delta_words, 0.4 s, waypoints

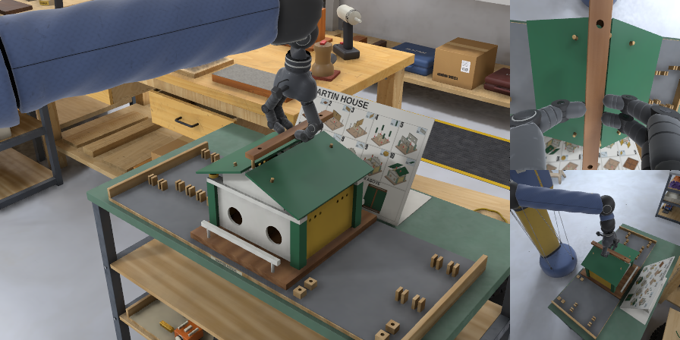R 68 668 1376, -8 99 9, -73 -12 67, 23, tips 0 -25 158, 15 21 160, -15 21 160. Base. Camera 968, -1 49 87, 100 3 0

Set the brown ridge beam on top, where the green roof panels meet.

R left 19 down 13 away 12 tipaway 0 close 15t500507497i500495498m500495498 B500500500
